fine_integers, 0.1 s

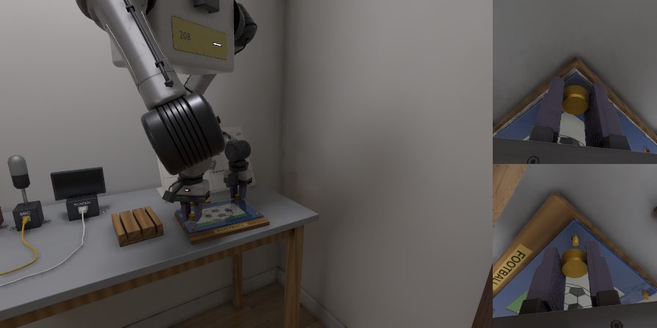R 64 -50 69, 0 0 -100, -92 -39 0, 24. L 48 213 41, -1 0 -100, 100 10 -1, 24. Base. Camera 567 -555 398, -51 82 -25, 85 53 0
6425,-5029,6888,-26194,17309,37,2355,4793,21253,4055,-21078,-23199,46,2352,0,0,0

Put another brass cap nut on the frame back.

6430,-5032,6299,-26186,17320,35,0,4796,21252,4057,-21076,-23213,20,0,-18,-22,1
